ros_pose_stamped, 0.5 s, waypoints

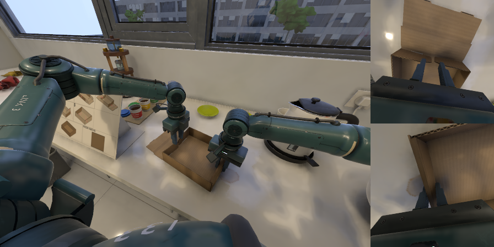R 402 -5 26, 2 2 -100, 25 97 3, 17. L 451 189 56, 0 0 -100, 97 -26 0, 32. Base. Head 20 38. Camera 108 29 438, 74 27 -62, 35 -94 0
right_pose: {position: {x: 0.4021, y: -0.0053, z: 0.0258}, orientation: {x: 0.128, y: 0.992, z: 0.012, w: 0.006}}
right_gripper: {position: 0.0170}
left_pose: {position: {x: 0.4515, y: 0.1895, z: 0.0557}, orientation: {x: 0.793, y: 0.609, z: -0.001, w: 0.002}}
left_gripper: {position: 0.0325}
base: {forward: 0.0000, left: 0.0000, turn_left: 0.000}
head: {pan: 0.353, tilt: 0.671}

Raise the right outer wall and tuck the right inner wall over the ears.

right_pose: {position: {x: 0.4033, y: -0.0088, z: 0.0224}, orientation: {x: 0.127, y: 0.992, z: 0.000, w: 0.004}}
right_gripper: {position: 0.0000}
left_pose: {position: {x: 0.4522, y: 0.1931, z: 0.0409}, orientation: {x: 0.793, y: 0.609, z: 0.002, w: 0.001}}
left_gripper: {position: 0.0358}
